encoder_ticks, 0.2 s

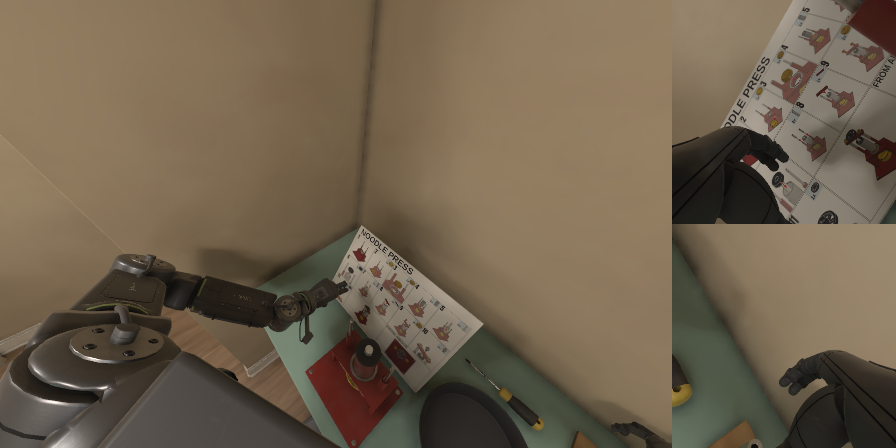R joints -32 77 -10 89 70 -7 11, 374 -517 135, 6 4 -100, 100 -6 6, 69, tips 13 -2 105, 20 80 105, 5 80 105, -9 34 55, -18 32 50. L joints 34 59 -90 109 -47 -37 91, 441 180 146, 50 -2 -87, -71 57 -42, 69, tips 13 2 105, 20 -80 106, 5 -80 105, -8 -34 55, -18 -33 50. Torso joints 927. Base. Camera 128 33 801, 65 30 -70, 41 -91 0
1679,2923,1933,3056,2846,1967,2173,69,13,-2,105,20,80,105,5,80,105,-9,34,55,-18,32,50,2435,2715,1024,3293,1518,1626,3084,69,13,2,105,20,-80,106,5,-80,105,-8,-34,55,-18,-33,50,927,0,0,2048

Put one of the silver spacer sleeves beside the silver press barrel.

1699,2828,2004,3033,2743,1853,2184,69,13,-1,105,20,79,105,5,79,105,-9,34,56,-17,32,50,2436,2715,1024,3293,1520,1627,3083,69,13,2,105,20,-80,106,5,-81,105,-8,-34,55,-18,-33,49,927,0,0,2048
